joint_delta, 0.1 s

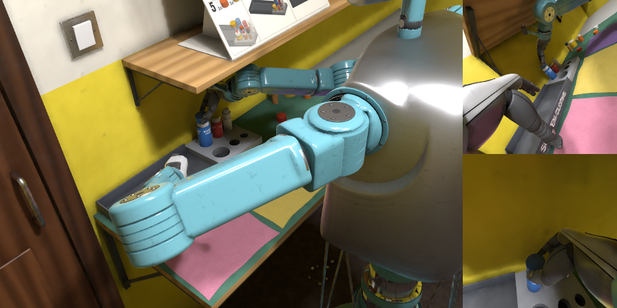R joints 56 6 -57 81 2 -76 107, 631 -1 136, 38 45 -81, 78 -63 1, 21, tips 15 21 124, 15 70 125, 6 45 63. L joints 97 74 -124 117 16 -3 59, 459 244 117, 27 -26 -93, -68 63 -37, 96, tips 15 12 123, 21 -106 124, 4 -106 125. Torso joints 337. Base. Camera -217 738 813, 57 -57 -60, -75 -66 -9

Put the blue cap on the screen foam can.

R499501503498504503499484t502526493i504475492m500500500 B500500500
